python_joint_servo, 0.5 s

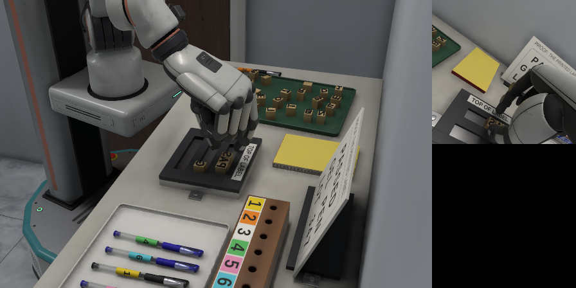R joints 40 15 93 23 59 -87, 605 -301 65, 5 -1 -100, 98 19 4, 8, tips 29 44 177, 30 88 178, 7 57 90, -14 54 83, -30 53 78. Torso joints 295. Camera 1029 -981 598, -46 70 -55, 84 54 -2
arm.servo_j([0.705, 0.268, 1.630, 0.407, 1.034, -1.524])
arm.gripper.move(0.008)
arm.move_thumb(0.029, 0.044, 0.177)
arm.move_index(0.030, 0.088, 0.178)
arm.move_middle(0.007, 0.057, 0.090)
arm.move_ring(-0.014, 0.054, 0.083)
arm.move_little(-0.030, 0.053, 0.078)
torso.move(0.295)

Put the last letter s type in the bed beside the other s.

arm.servo_j([0.582, 0.250, 1.604, 0.385, 1.229, -1.737])
arm.move_little(-0.030, 0.054, 0.078)
